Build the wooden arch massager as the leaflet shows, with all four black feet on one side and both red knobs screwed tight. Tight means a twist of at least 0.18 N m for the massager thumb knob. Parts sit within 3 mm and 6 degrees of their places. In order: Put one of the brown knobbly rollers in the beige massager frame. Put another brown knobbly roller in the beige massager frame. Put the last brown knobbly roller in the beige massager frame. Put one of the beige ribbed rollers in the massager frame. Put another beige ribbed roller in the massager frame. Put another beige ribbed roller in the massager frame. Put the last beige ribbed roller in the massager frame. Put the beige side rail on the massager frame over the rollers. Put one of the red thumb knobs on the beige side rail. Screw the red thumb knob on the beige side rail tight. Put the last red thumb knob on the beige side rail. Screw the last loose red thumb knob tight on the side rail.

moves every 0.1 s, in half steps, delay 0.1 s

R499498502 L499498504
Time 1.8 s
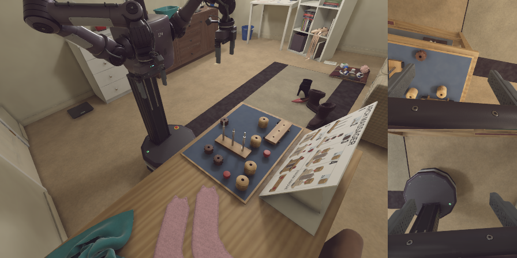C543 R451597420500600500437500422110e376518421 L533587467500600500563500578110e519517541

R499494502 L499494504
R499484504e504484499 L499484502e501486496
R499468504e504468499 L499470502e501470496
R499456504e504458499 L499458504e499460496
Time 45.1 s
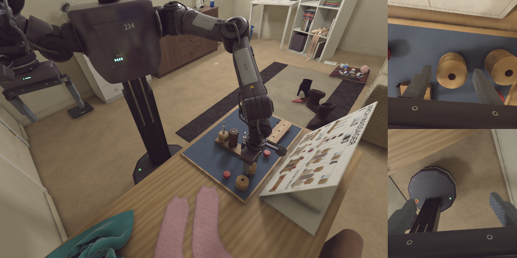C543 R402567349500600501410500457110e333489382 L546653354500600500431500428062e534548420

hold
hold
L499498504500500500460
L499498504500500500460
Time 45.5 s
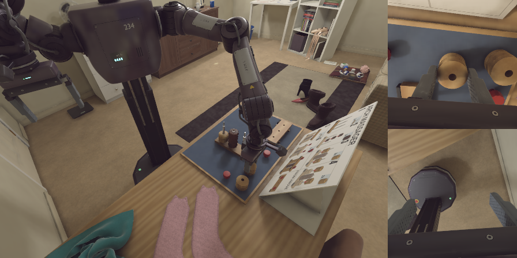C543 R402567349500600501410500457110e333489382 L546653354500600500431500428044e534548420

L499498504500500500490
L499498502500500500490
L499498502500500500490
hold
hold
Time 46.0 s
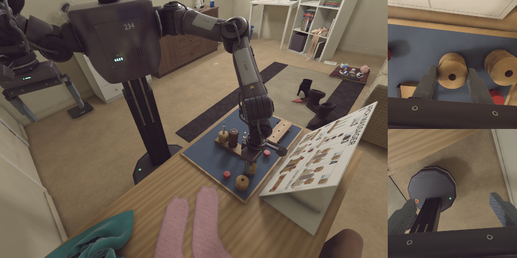C543 R402567349500600501410500457110e333489382 L546653354500600500431500428044e534548419

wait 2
L499470504e501476498
L499438504e510460503
L499416504
L498408508
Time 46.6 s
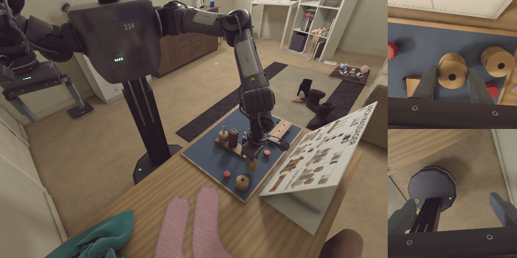C543 R402567349500600501410500457110e333489382 L546642355500600500431500428044e536540422

L497406520
L496410536
L495422555
L493436571
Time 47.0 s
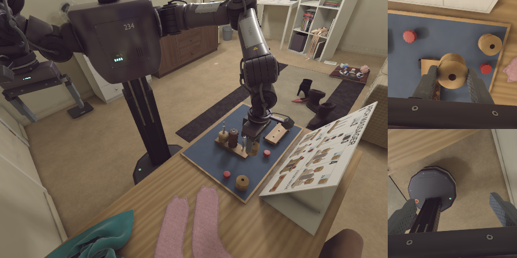C543 R401567349500600501410500457110e333489382 L545623362500600500431500428044e542530433

L489454582
L489472584e522478570
L493498562e510482544
L495518534e504496516
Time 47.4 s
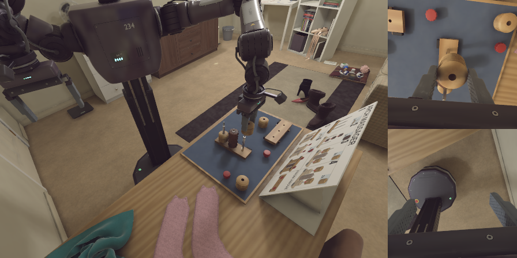C543 R402567349500600501410500457110e333489382 L544616377500600499431500428044e547526446

L496518513
hold
hold
hold
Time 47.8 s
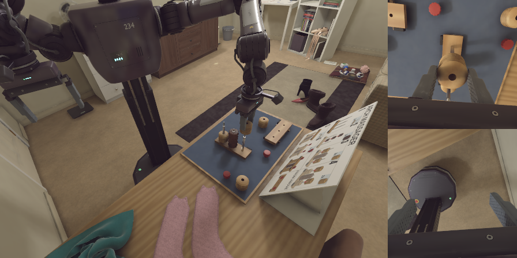C543 R402567349500600501410500457110e334488382 L543619379500600500431500428044e548526449

L499498504
hold
hold
L499500502
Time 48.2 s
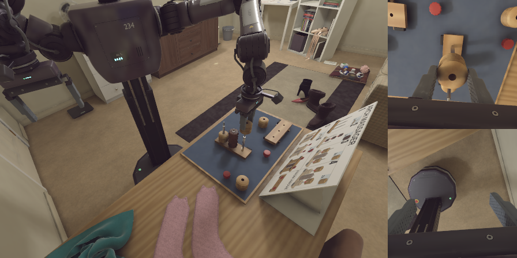C543 R402567349500600500410500457110e333488382 L544619379500600500431500428044e548526449

hold
hold
hold
L499510502
L498524501
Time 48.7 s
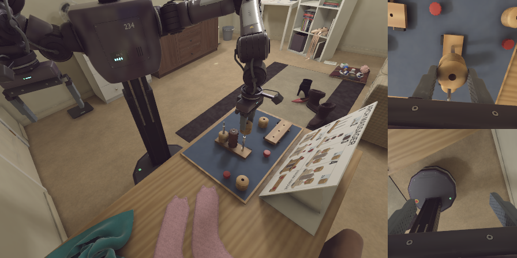C543 R402567349500600501410500457110e333488382 L544620379500600500431500428044e548526449

L498532501
L500528500
L499518502
L498510501
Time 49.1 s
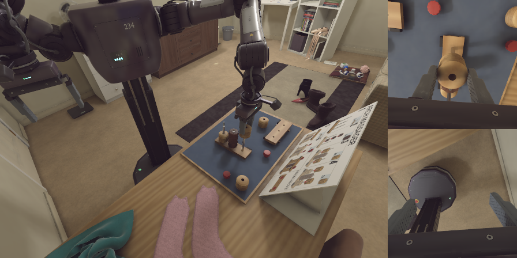C543 R402567349500600501410500457110e333488382 L544626379500600500431500428044e548528448

L498508501
L499508502
hold
hold
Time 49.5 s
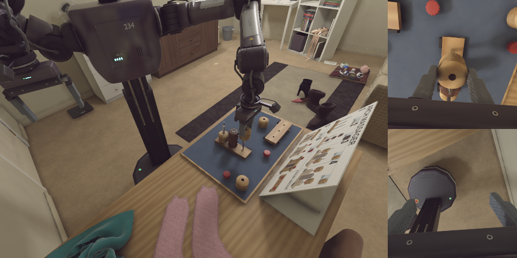C543 R402567349500600501410500457110e333488382 L544628379500600500431500428044e548529447

hold
L499526504
L499556502
L499572502
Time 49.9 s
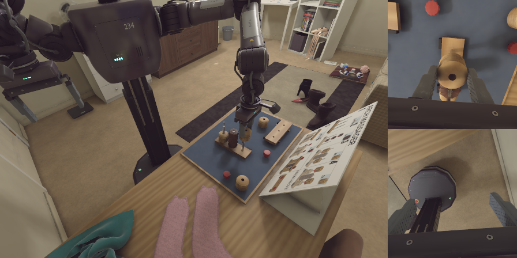C543 R402567349500600501410500457110e333488382 L544631379500600500431500428044e548530447

L499572502
L499562502
L499548502e494516478
L499526504e494508484
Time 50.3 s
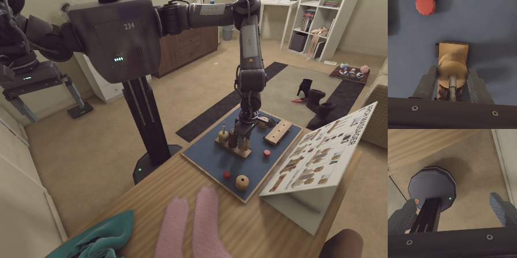C543 R402567349500600501410500457110e333488382 L544648379500600500431500428044e547538442

hold
hold
hold
L499498502500500500518
hold
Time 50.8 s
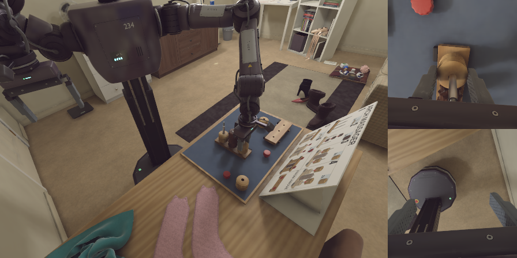C543 R402567349500600501410500457110e333488382 L544650379500600500431500428044e547538442

hold
hold
hold
hold
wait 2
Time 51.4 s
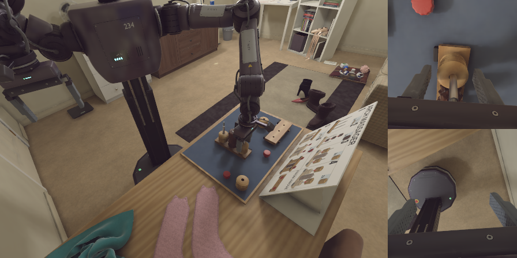C543 R402567349500600501410500457110e333488382 L544650379500600500431500428062e547538441

hold
hold
L498498501
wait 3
L498468501
L498436501
L499416502
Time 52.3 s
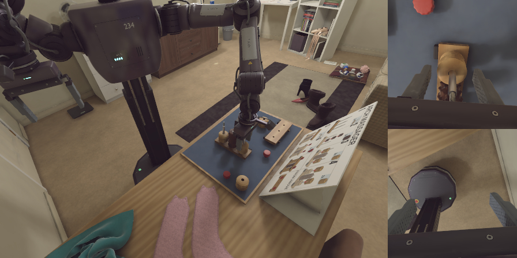C543 R402567349500600501410500457110e333488382 L544645379500600500431500428062e547537442

L499408504
L504406507
L512420518
L530468540
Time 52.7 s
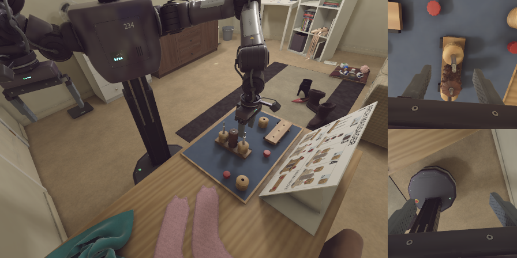C543 R401567349500600501410500457110e333488382 L545624381500600499431500428062e549528451

L547516561e508502546
L555538571e508510552
L557540572
L555542571
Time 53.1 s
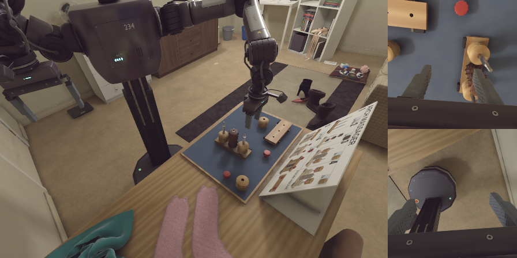C543 R402567349500600501410500457110e334489382 L556630395500600500431500428062e551531463

L553542571e504536551
L553540569e502536546
L553540571e498528543
L551538568
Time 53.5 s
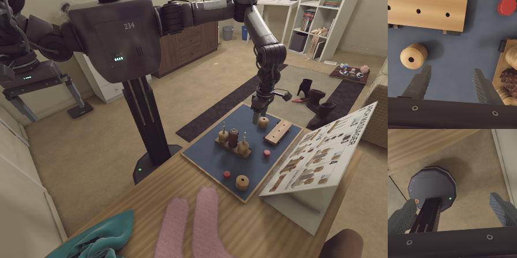C543 R402567349500600501410500457110e334489382 L569639410500600500431500428062e551537475

L550538566
L540528551
L525520536
L510508517
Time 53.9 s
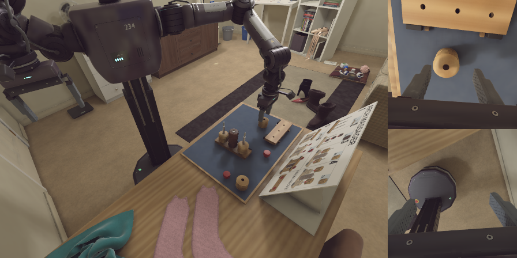C543 R402567349500600500410500457110e334489382 L577646421500600500431500428062e550540480

L501500504
hold
hold
L498498501
hold
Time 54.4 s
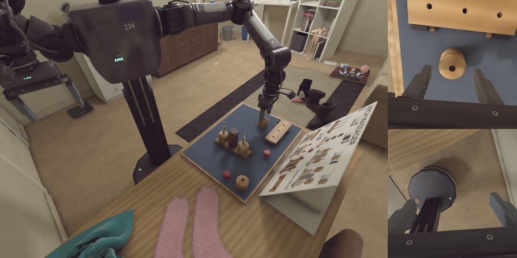C543 R402567349500600501410500457110e334489382 L578646422500600500431500428062e550540481

L498508501
L498524501
L498532501
L498530501
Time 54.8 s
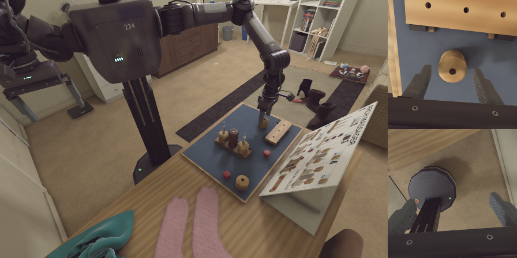C543 R402567349500600500410500457110e334489382 L578651422500600500431500428062e550541478

L498520501
hold
hold
hold
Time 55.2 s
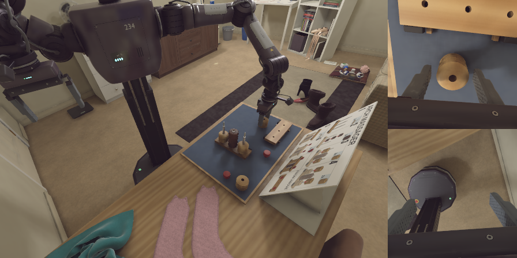C543 R402567349500600500410500457110e334489382 L578654422500600500431500428062e551542477

hold
L498498499500500500460
L498498499500500500460
L498498501500500500460
hold
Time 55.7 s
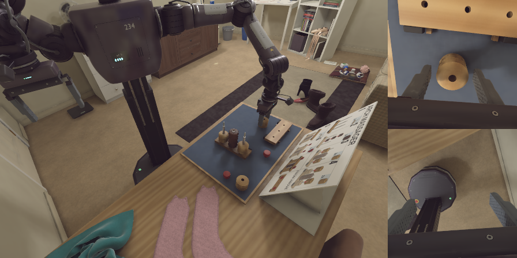C543 R402567349500600500410500457110e334489382 L578654422500600500431500428062e551542477

hold
L498498501501500498460
L498498501501500498490
L498498499500500500490
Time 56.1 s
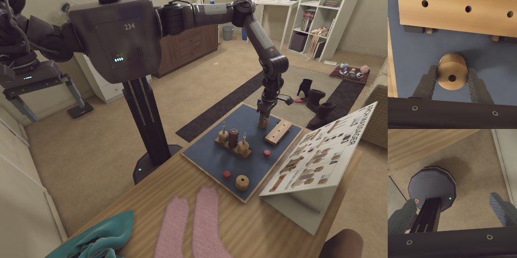C543 R402567349500600500410500457110e334489382 L578654422500600500431500428044e551542477

L498498499500500500490
hold
hold
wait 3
L488472497
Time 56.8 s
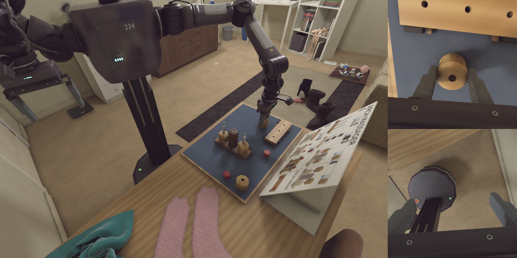C543 R402567349500600500410500457110e334489382 L578654422500600500431500428044e551542477

L476446491
L457434484
L438436476
L428442469
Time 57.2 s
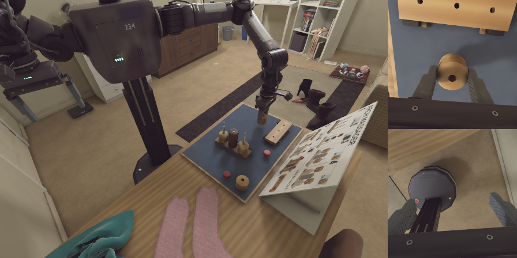C543 R402567349500600501410500457110e334489382 L573645420500600500431500428044e550540481

L424450466
L422454466
L422452468
L422450468
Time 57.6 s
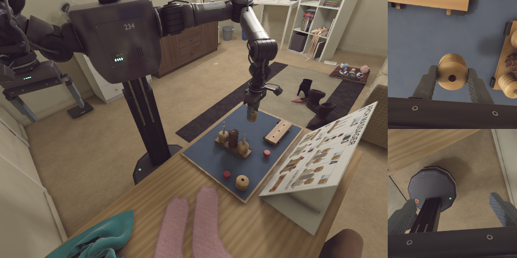C543 R402567349500600501410500457110e334489382 L555632412501600500431501428044e550538480

L422452468
L422452468
L422454468e504474455
L422460466e500460442
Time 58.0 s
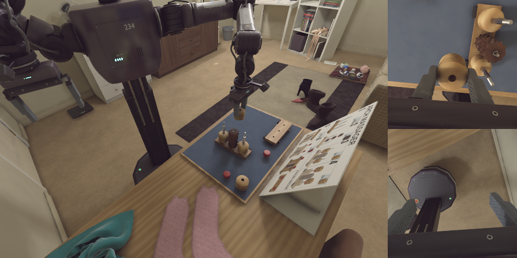C543 R402567349500600500410500457110e334489382 L540623405500600500431500428044e551536475

L426472469e496458439
L446496479e498478456
L470516489e499496473
L488518499
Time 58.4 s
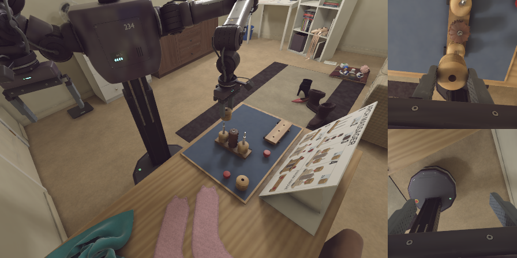C543 R401567349500600501410500457110e334489382 L526618398501600500431501428044e550529464

hold
hold
hold
L498510499
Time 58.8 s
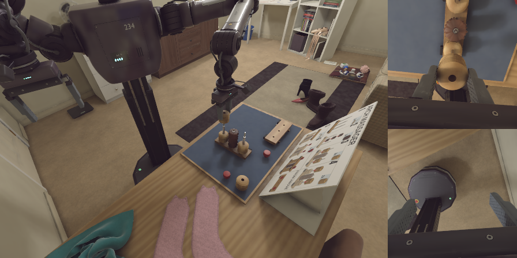C543 R402567349500600500410500457110e334489382 L524620398500600500431500428044e550529463

L498524499
L498532499
L500530500
L499520502
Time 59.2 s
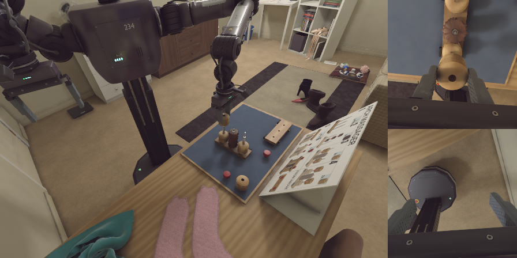C543 R402567349500600501410500457110e334489382 L524625397500600500431500428044e550531461

L497510503
L497508503
L499506502
L499504502
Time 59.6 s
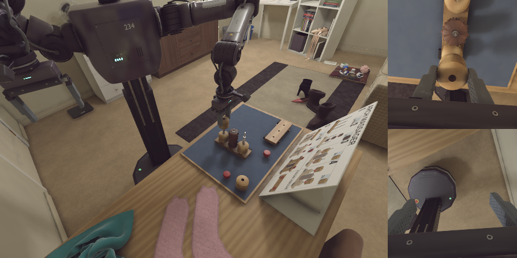C543 R402567349500600500410500457110e334489382 L524629398500600500431500428044e551532460

hold
hold
hold
L498520501
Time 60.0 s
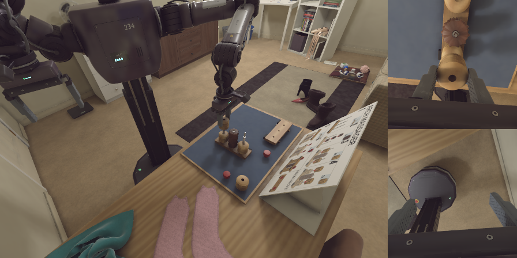C543 R402567349500600501410500457110e334489382 L524630398500600500431500428044e551532460

L498542501
L499546502
L499536502
L499520502
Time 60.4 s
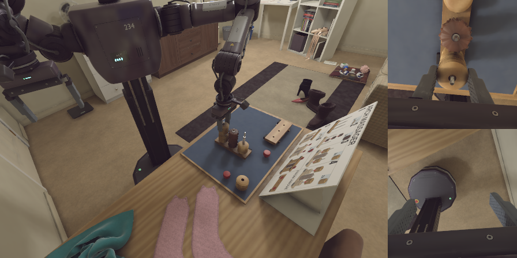C543 R402567349500600501410500457110e334489382 L524638398500600500431500428044e551535458

hold
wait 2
L498498501500500500518
hold
hold
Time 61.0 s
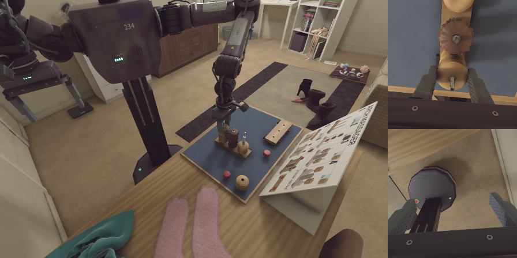C543 R402567349500600501410500457110e334489382 L524639398500600500431500428044e551536458

hold
hold
hold
hold
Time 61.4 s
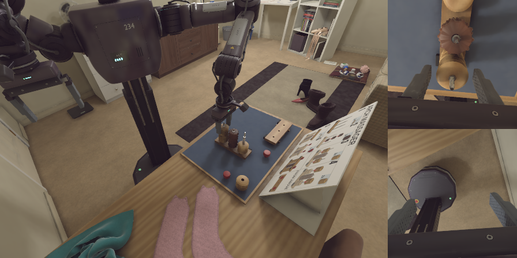C543 R402567349500600501410500457110e334489382 L524639398500600500431500428062e551536458

hold
L500470500
L502442494e500474508
L504434472
L508444448
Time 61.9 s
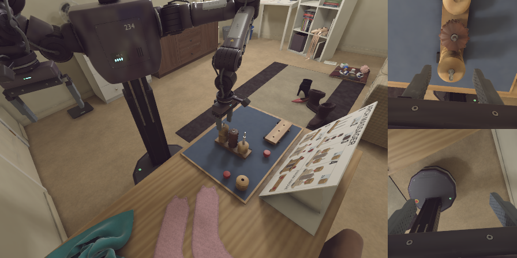C543 R402567349500600501410500457110e334489382 L525631396500600500431500428062e551533459

L512476427
L514510414
L515528411
L514532413
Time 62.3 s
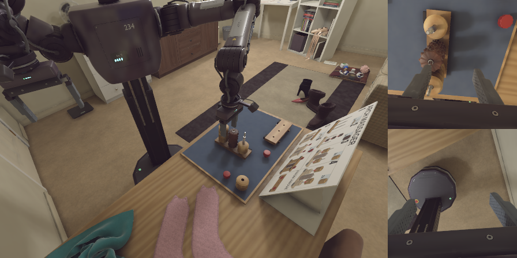C543 R402567349500600500410500457110e334489382 L527629379500600501431500428062e548531447

L514532414e464510415
L516530415e457516415
L516530415e452526418
L514532414
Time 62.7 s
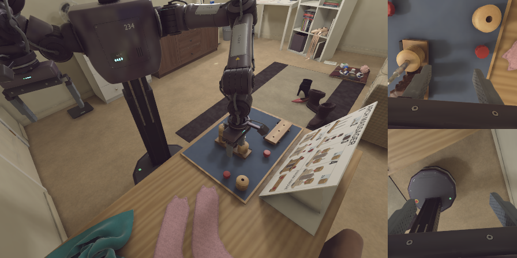C543 R402567349500600500410500456110e333489382 L531636360500600501431500428062e540534428

L516534415
L516534421
L510530443
L505524466
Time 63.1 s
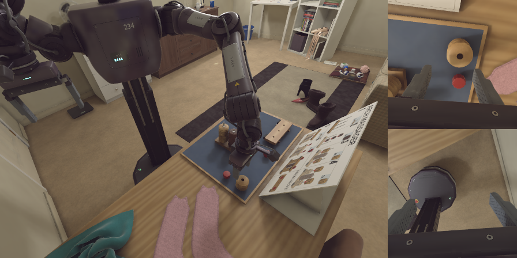C543 R402567349500600501410500457110e333489382 L534644341500600501431500428062e526542411

L504514487
hold
hold
hold
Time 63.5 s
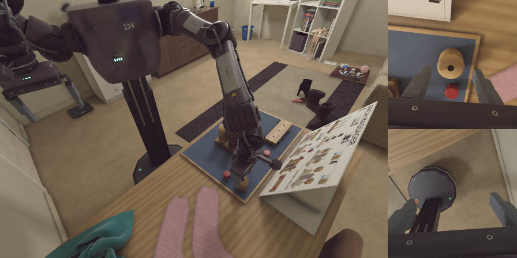C543 R401567349500600500410500457110e333489382 L535646338500600500431500428062e519547406

hold
hold
L500498506
L500498508
hold
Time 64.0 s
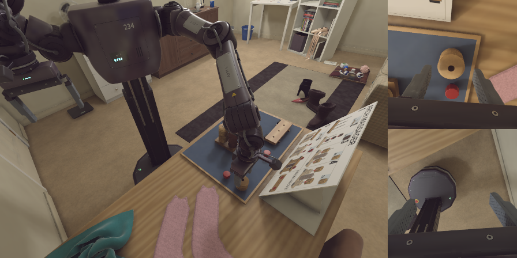C543 R401567349500600501410500457110e333489382 L535646338500600500431500428062e520546406

hold
hold
L501516504
L501534504
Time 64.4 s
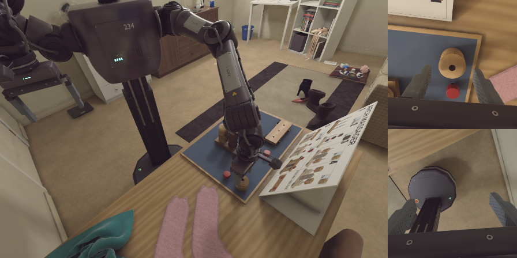C543 R401567349500600501410500457110e333489382 L535646338500600500431500428062e520546406

L499536504
L499526504
L499514504
hold
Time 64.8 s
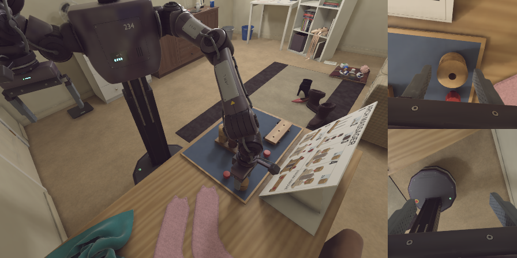C543 R401567349500600501410500457110e333489382 L535654338500600500431500428062e517552405

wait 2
L498498506500500500460
L498498506500500500460
L501498504500500500460
L501498504
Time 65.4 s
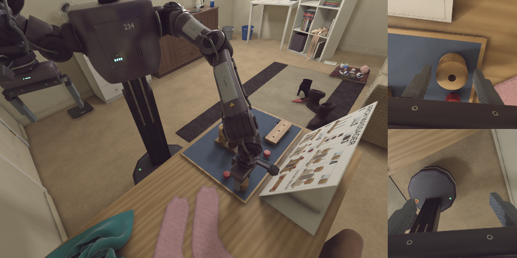C543 R401567349500600501410500457110e333489382 L535654338500600500431500428062e516552404

hold
L498498506498500499460
L498498506498500499490
L499498504500500500490
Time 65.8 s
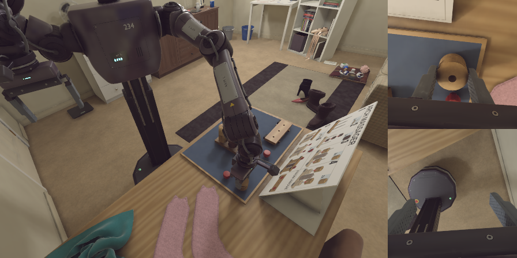C543 R401567349500600501410500457110e333489382 L535654338500600500431500428044e517552405

L499498504500500500490
hold
hold
hold
